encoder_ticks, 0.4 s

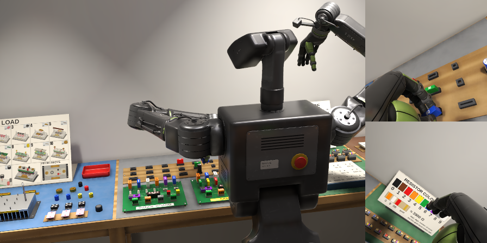R joints 132 58 -81 100 -85 102 -137, 424 -285 467, 0 0 -100, 100 0 0, 96, tips 15 -12 123, 21 106 124, 4 106 125, -13 107 122, -28 104 102. L joints 90 30 -106 108 45 -81 103, 516 106 80, 4 1 -100, -96 -28 -5, 3, tips 15 -38 124, 24 -57 125, 6 -56 125, -10 -41 58, -21 -40 53. Torso joints 450. Base. Camera -997 371 753, 94 -11 -31, -13 -99 -5
3548,2709,1122,3186,1080,3208,485,96,15,-12,123,21,106,124,4,106,125,-13,107,122,-28,104,102,3072,2394,844,3278,2557,1125,3223,3,15,-38,124,24,-57,125,6,-56,125,-10,-41,58,-21,-40,53,450,0,0,2048

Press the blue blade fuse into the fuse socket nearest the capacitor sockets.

3548,2708,1122,3184,1080,3208,484,96,15,-12,123,21,106,124,4,106,125,-13,107,122,-28,104,102,3051,2495,863,3362,2628,893,3503,0,18,-61,114,22,-47,121,6,-44,119,-10,-41,57,-21,-40,52,450,0,0,2048
